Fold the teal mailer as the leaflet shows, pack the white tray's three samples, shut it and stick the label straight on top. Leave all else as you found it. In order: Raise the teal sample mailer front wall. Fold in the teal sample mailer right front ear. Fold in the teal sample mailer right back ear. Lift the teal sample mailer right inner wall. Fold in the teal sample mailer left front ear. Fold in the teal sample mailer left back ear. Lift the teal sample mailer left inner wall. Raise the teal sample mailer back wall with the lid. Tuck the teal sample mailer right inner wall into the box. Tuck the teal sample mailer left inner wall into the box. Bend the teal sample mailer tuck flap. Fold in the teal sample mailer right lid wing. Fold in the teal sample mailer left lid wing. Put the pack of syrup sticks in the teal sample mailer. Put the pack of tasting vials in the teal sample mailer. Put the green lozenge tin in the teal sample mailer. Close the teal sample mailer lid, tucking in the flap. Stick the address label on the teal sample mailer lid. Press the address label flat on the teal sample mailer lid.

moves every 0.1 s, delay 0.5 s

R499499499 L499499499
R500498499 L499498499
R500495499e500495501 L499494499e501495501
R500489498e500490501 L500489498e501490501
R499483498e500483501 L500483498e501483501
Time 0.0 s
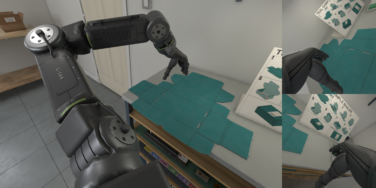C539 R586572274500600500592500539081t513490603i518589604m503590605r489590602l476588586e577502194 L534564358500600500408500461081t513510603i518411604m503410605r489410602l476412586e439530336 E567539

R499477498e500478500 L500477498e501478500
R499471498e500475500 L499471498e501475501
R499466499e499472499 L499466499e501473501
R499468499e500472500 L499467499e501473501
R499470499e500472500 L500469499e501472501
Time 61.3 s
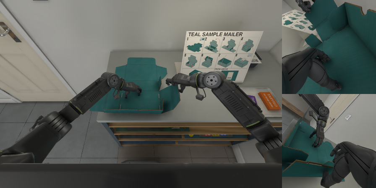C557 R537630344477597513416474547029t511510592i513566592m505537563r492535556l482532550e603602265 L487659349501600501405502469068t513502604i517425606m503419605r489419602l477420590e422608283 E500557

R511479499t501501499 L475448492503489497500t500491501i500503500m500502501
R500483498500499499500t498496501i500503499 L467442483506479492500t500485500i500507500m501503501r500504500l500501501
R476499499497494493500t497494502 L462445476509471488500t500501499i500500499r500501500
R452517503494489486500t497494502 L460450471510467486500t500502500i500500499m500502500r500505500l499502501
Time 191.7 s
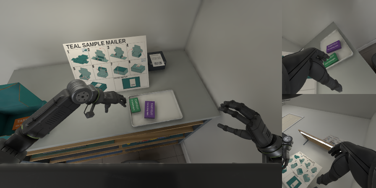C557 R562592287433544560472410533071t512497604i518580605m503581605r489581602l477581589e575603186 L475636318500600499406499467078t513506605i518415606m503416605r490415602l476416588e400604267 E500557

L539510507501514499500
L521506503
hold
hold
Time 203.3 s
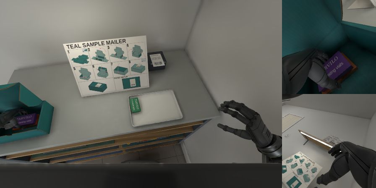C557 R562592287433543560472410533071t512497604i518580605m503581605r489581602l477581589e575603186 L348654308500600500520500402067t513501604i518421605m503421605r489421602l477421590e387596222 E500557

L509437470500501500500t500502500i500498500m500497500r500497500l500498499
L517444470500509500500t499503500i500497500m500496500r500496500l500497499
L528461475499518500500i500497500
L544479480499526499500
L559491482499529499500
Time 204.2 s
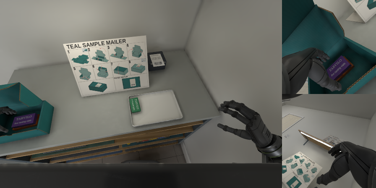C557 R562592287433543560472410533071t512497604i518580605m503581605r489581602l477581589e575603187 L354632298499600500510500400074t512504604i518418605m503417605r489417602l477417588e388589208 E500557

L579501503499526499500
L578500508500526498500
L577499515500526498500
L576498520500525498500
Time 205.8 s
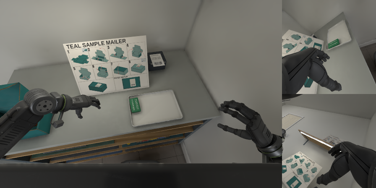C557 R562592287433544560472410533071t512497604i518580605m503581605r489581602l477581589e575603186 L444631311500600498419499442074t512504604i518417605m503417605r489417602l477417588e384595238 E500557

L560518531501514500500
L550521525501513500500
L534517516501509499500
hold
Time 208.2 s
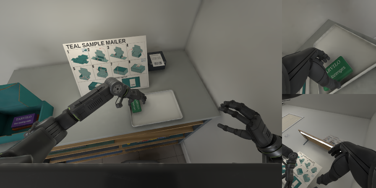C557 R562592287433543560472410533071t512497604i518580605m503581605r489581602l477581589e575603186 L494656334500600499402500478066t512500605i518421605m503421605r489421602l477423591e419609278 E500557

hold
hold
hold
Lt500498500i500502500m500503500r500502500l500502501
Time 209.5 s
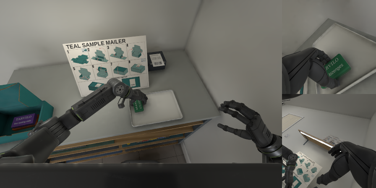C557 R562592287433543560472410533071t512497604i518580605m503581605r489581602l477581589e575603186 L495658334500600499403500478057t512495605i517426605m503426605r489425602l477425592e421610279 E500557

Lt500493500i500501500m500501500r500501500l500503498
Lt501485499i500504500m500504500
Lt501483498i499507499m500504499l500503500
L499495499i500508499m500505499
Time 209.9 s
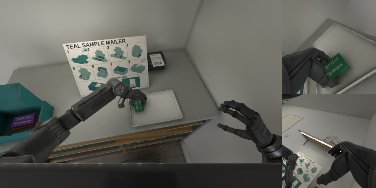C557 R562592287433543560472410533071t512497604i518580605m503581605r489581602l477581589e575603186 L495658334500600499403500478049t513493605i517431605m503431605r489432602l478432593e421610279 E500557

L499489499t500484498i500509499m500506499r500503499l500502500
L499479499
L500470499
L500464499
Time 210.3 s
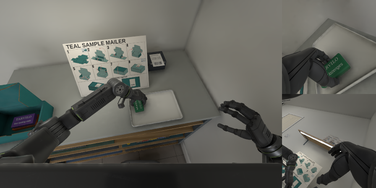C557 R562592287433543560472410533071t512497604i518580605m503581605r489581602l477581589e575603186 L495658334500600499403500478048t513492605i518431606m503431605r489431602l477434591e421610279 E500557

L500463499
L500473499
L499484499
L499494499
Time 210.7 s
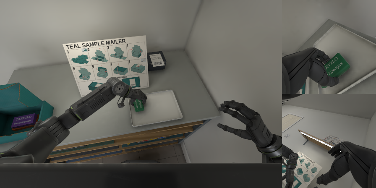C557 R562592287433543560472410533071t512497604i518580605m503581605r489581602l477581589e575603186 L495656334500600499402500478047t513491604i518431605m503431605r489432602l477435591e420609279 E500557

Lt499484498i500509499
hold
hold
hold
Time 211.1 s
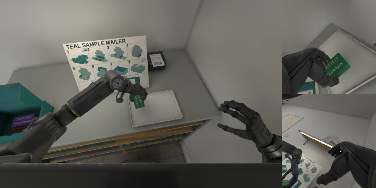C557 R562592287433543560472410533071t512497604i518580605m503581605r489581602l477581589e575603186 L495645334500600500403500478047t513491604i518431605m503431605r489432602l477436591e418607281 E500557

hold
L499499498
hold
hold
L499500499
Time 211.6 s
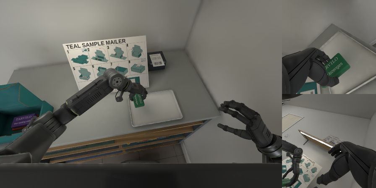C557 R562592287433543560472410533071t512497604i518580605m503581605r489581602l477581589e575603186 L495643334500600499403500478047t513491604i518431605m503431605r489432602l477436591e418607282 E500557

hold
Lt498484498r501502500
hold
L498498499500495500500
L494496498500486500500
L481496496500476500500
L462498492500469500500
L444501487500468500500
L432503482500470500500
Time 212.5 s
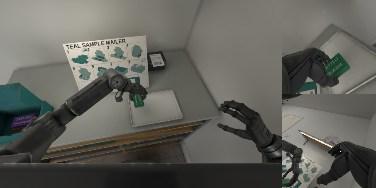C557 R562592287433543560472410533071t512497604i518580605m503581605r489581602l477581589e575603186 L495644334500600499403500477047t512491604i518432605m503431605r490431602l477436591e418607281 E500557

L427503478501473500500t501484498m501506499
L426501474500476500500
L427499471500478501500
L428497468500480501500
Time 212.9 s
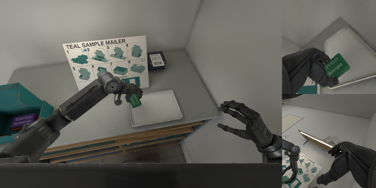C557 R562592286433543560472410533071t512497604i518580605m503581605r489581602l477581589e575603186 L485643332500600499414499449047t512491604i518432605m503431605r490431602l477436591e410608273 E500557

L429495466500481501500
L429492465500482501500
L435491467499484501500
L444490472499487501500
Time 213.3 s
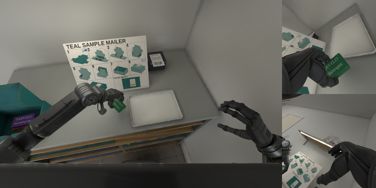C557 R562592287433543560472410533071t512497604i518580605m503581605r489581602l477581589e575603186 L462644325501600499432500427047t512491604i518432605m504431605r490431602l477436591e393602256 E500557

L452490477500488501500e473405503
L457490479500490500500e484388528
L455488476500490500500
L447486472498488499500
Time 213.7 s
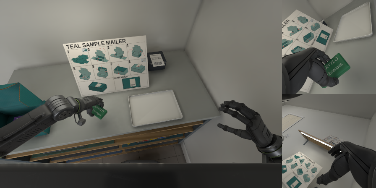C557 R562592287433543560472410533071t512497604i518580605m503581605r489581602l477581589e575603186 L439642314500600500449500414047t512491604i518432605m504431605r490431602l477436591e377583240 E500557

L437483469498485500500
L430481469499483500500t502484498i499509499r500502500
L426481471499482500500
L425481476499482500500
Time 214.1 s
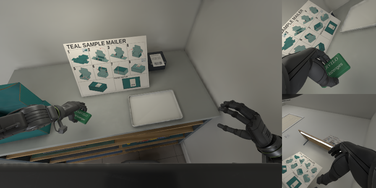C557 R562592287433543560472410533071t512497604i518580605m503581605r489581602l477581589e575603187 L425640308500600501460501408047t512491604i518432605m504431605r490431602l477436591e371560241 E500557

L424483484499482500500
L424485492500482501500
L424489502500483501500
L425493511500483501500
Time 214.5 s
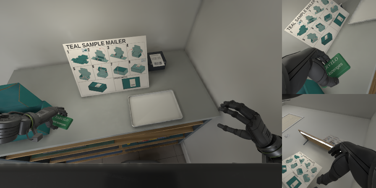C557 R562592287433543560472410533071t512497604i518580605m503581605r489581602l477581589e575603186 L403634298500600500476500403047t513491604i517432605m504432605r490431602l477436591e373530238 E500557

L427500522500484501500
L432507532500484501500
L443516537500486501500t499484498
L456524536501487501500
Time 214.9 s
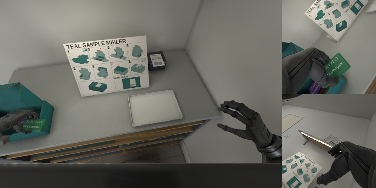C557 R562592287433543560472410533071t512497604i518580605m503581605r489581602l477581589e575603187 L378629294501600499495499400047t514491604i517432605m504432605r490431602l477436591e375525227 E500557

L473535525501491501500
L487542513
L496542504
L500536501
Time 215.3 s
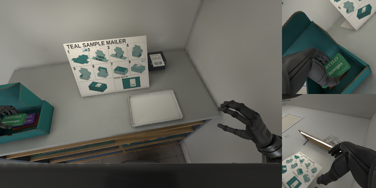C557 R562592287433543560472410533071t512497604i518580605m503581605r489581602l477581589e575603187 L358629300501600499511499401047t514491604i517432605m504432605r490431602l477436591e374528231 E500557

L502525501
L502515501
L502507500
hold
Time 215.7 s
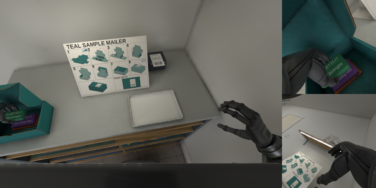C557 R562592287433544560472410533071t512497604i518580605m503581605r489581602l477581589e575603186 L348642307501600499520499402047t513491604i517432605m504432605r490431602l477436591e371542241 E500557

hold
hold
hold
hold
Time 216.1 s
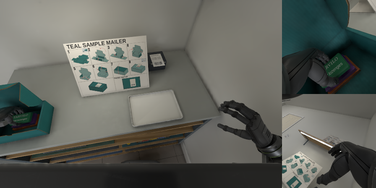C557 R563592287433543560472410533071t512497604i518580605m503581605r489581602l477581589e575603186 L348649308500600499520499402047t513491604i517432605m504432605r490431602l477436591e370548241 E500557

hold
L502499500
hold
L502499500
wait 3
Lt500492500i500504500m500503500r500501500
Lt499500500i500501500m500501500r500501500
Lt500501500i500499500m500499500r500499500l500499500
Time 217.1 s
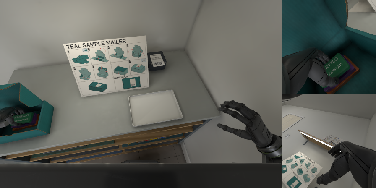C557 R562592287433543560472410533071t512497604i518580605m503581605r489581602l477581589e575603186 L348649308500600499520499402047t513491604i517432605m504432605r490431602l477436591e370549241 E500557

Lt500501500i500498500m500498500r500498500l500498500
Lt500501500i500497500m500497500r500497500l500497500
Lt500502500i500497500m500497500r500496500l500496500
Lt500505500i500494500m500494500r500493500l500492500
L501499500l500491500
Li500496500l500491499
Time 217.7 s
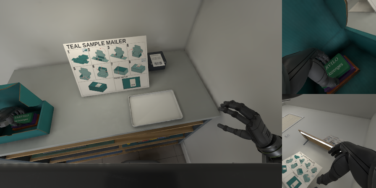C557 R562592287433543560472410533071t512497604i518580605m503581605r489581602l477581589e575603186 L348649308500600499520499402050t513494604i517431605m504431605r490431602l477436591e370549241 E500557

Lt500501500m499498500
hold
Ll499499500
hold
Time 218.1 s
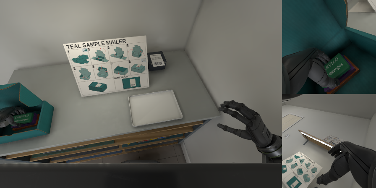C557 R562592287433543560472410533071t512497604i518580605m503581605r489581602l477581589e575603186 L348649308500600499520499402059t513497605i517425605m504426605r490425602l477428592e370549241 E500557

hold
L502486498
L502474496
L503463491
L504460484
L506460470
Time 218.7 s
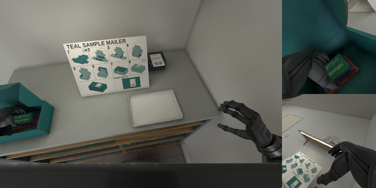C557 R562592287433543560472410533071t512497604i518580605m503581605r489581602l477581589e575603186 L348649308500600499520499402064t513499605i518423605m503423605r490423602l477421590e370549241 E500557

L507461457
L509464450
L510469452
L508479465
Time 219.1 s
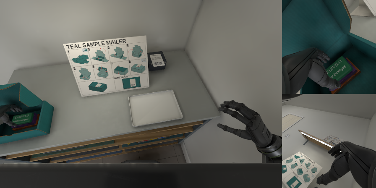C557 R562592287433543560472410533071t512497604i518580605m503581605r489581602l477581589e575603186 L349641307500600500520500402064t513499605i518423605m503423605r490423602l477421590e371543240 E500557

hold
hold
hold
hold
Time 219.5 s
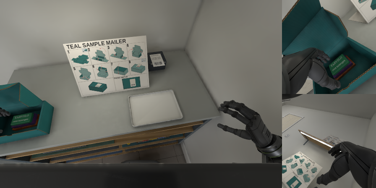C557 R562592287433543560472410533071t512497604i518580605m503581605r489581602l477581589e575603187 L351628292499600500520500402064t513499605i518423605m503423605r490423602l477421590e375528226 E500557

L501499500
B499501505
B497505519
B495509536
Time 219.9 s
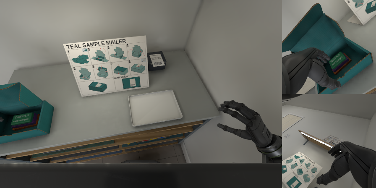C557 R562592287433543560472410533071t512497604i518580605m503581605r489581602l477581589e575603187 L352625288500600500520500402064t513499605i518423605m503423605r490423602l477421590e376525222 E500557

B494512544
B494511540
B496507524
B499503514
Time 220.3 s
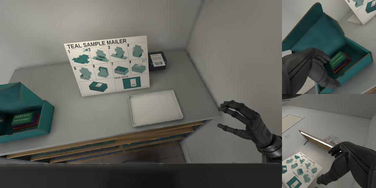C557 R562592287433543560472410533071t512497604i518580605m503581605r489581602l477581589e575603186 L352625287500600499520499402064t513499605i518423605m503423605r490423602l477421590e376525221 E500557

B499505521
B498509536
B497512544
B497511538
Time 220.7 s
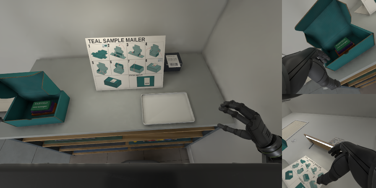C557 R563592287433544560471410533071t512497604i518580605m503581605r489581602l477581589e577603187 L353626288500600500520500402064t513499605i518423605m503423605r490423602l477421590e378525222 E500557

B498507522
B499504514
B500506523
B500510538
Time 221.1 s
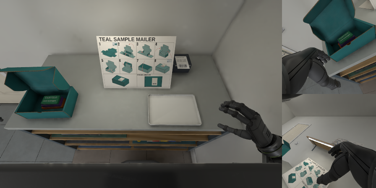C557 R562592287433543560472410533071t512497604i518580605m503581605r489581602l477581589e574603186 L352625287500600499520499402064t513499605i518423605m503423605r490423602l477421590e375525221 E500557

B500512543
B500510535
B500506519
B501504515
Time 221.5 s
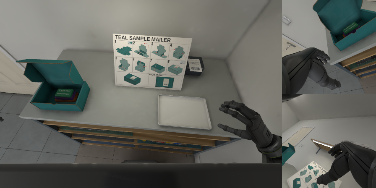C557 R563592287433543560472410533071t512497604i518580605m503581605r489581602l477581589e575603187 L353625288500600499520500402064t513499605i518423605m503423605r490423602l477421590e376525222 E500557

B502507525
B503510540
B502511543
B502509533
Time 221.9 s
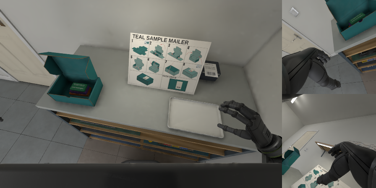C557 R563592287433544560471410533071t512497604i518580605m503581605r489581602l477581589e577603186 L353626288500600499520499402064t513499605i518423605m503423605r490423602l477421590e378525223 E500557

B501505515
hold
hold
hold
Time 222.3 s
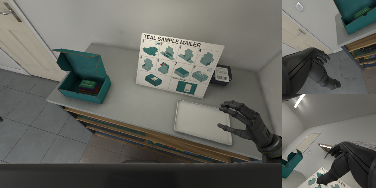C557 R562592287433543560472410533071t512497604i518580605m503581605r489581602l477581589e574603185 L352625287499600499520499402064t513499605i518423605m503423605r490423602l477421590e375525224 E500557

hold
hold
hold
hold
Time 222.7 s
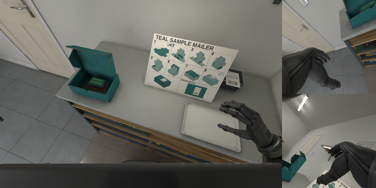C557 R563592287433543560472410533071t512497604i518580605m503581605r489581602l477581589e576603187 L353625288500600499520499402064t513499605i518423605m503423605r490423602l477421590e377525222 E500557

hold
hold
L501499503
L501500513503500501500
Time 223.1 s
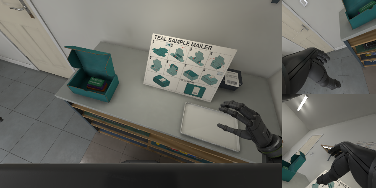C557 R562592287433543560472410533071t512497604i518580605m503581605r489581602l477581589e575603186 L352625288500600499520499402064t513499605i518423605m503423605r490423602l477421590e376525222 E500557

L502500530506501503500
L504500553511501505500
L508498576515501507500
L513494596518500507500e486544531
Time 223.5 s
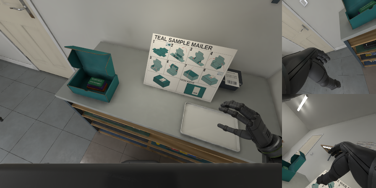C557 R562592287433543560472410533071t512497604i518580605m503581605r489581602l477581589e575603187 L352625288500600499520499402064t513499605i518423605m503423605r490423602l477421590e376525222 E500557

L521489609519497507500e487555538
L530484617518494505500e491563545
L541480617515492501500e498567554
L554477612510491495500e507571562
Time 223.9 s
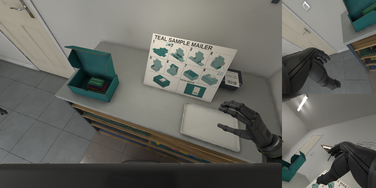C557 R562592287433543560472410533071t512497604i518580605m503581605r489581602l477581589e575603187 L353625299497600507519507402064t513499605i518423605m503423605r490423602l477421590e375528224 E500557

L567475602503493488500e516568566
L575473586495496481500e525561570
L575465568487503477500e530543569
L575452551484513474500e530519566
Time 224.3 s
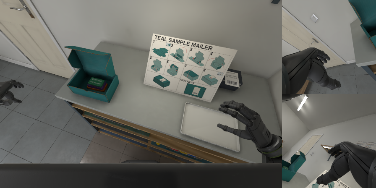C557 R563592287433544560472410533071t512497604i518580605m503581605r489581602l477581589e575603186 L359623333489596526521528406064t513499605i517423605m503423605r490423602l477421590e371544235 E500557

L576437536484523474500e528497560
L574424523489531476500e524482552
L568416512494535479500e521473544
L559414503499535481500e518471534
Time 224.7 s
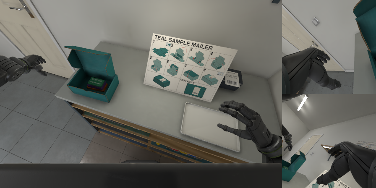C557 R562592287433544560472410533071t512497604i518580605m503581605r489581602l477581589e575603186 L379615366500596528533526409064t513499605i517423605m503423605r490423602l477421590e374565255 E500557

L549419497503532484500e515471527
L538431493505527487500e511474519
L527447492505521491500e509480515
L517466494504514494500e506486510
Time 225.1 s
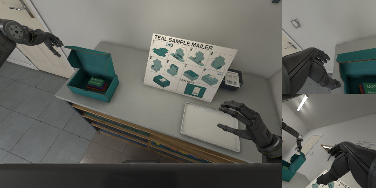C557 R562592286433543560472410533071t512497604i518580605m503581605r489581602l477581589e575603186 L406592377534594505509502400064t513499605i517423605m503423605r490423602l477421590e385566279 E500557

L508482496e503493504
Le501497502
hold
hold
